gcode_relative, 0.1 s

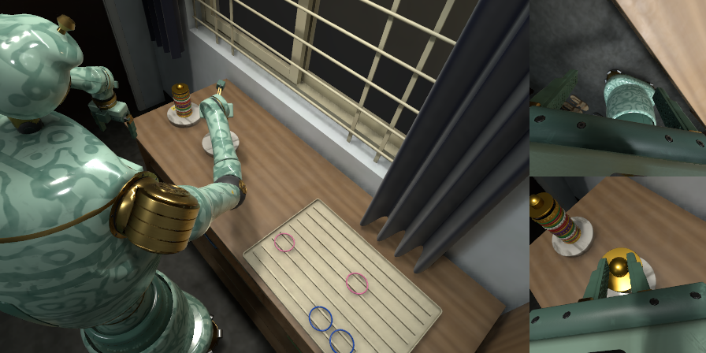R 658 17 179, 64 37 -68, 50 -87 0, 27. L 423 279 165, 1 0 -100, 17 -98 0, 110. Base. Camera -132 -501 980, 58 23 -78, 42 -90 5

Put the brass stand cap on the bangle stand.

T1 G91 G1 X-0.1 Y-0.1 Z-2.8 A0.0 B0.0 C0.0 S20.9
